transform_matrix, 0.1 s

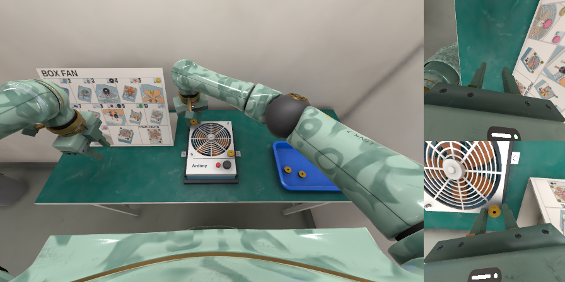R 541 64 91, 0 1 -100, -28 96 1, 33. L 389 341 141, 0 0 -100, 100 -7 0, 36. Base. Camera 153 -1 563, 53 -1 -85, -2 -100 0
right matrix: -0.961 -0.276 0.001 0.541 -0.276 0.961 0.011 0.064 -0.004 0.010 -1.000 0.091; gripper: 0.033
left matrix: 0.066 0.998 -0.005 0.389 0.998 -0.066 -0.004 0.341 -0.004 -0.005 -1.000 0.141; gripper: 0.036
base: 0.000 0.000 0.000

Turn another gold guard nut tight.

right matrix: -0.961 -0.278 0.000 0.540 -0.278 0.961 0.011 0.063 -0.003 0.010 -1.000 0.090; gripper: 0.004
left matrix: 0.066 0.998 -0.003 0.389 0.998 -0.066 -0.004 0.341 -0.004 -0.002 -1.000 0.141
